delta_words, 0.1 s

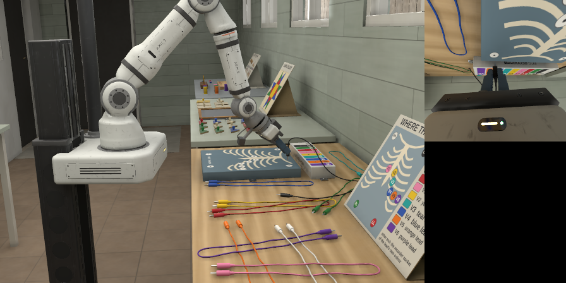R 242 419 1596, 65 73 20, -29 0 96, 10. Base. Camera 1312, -1 23 97, 100 3 0

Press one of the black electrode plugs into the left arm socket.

R right 0 tipaway 0 close 10 B500500500
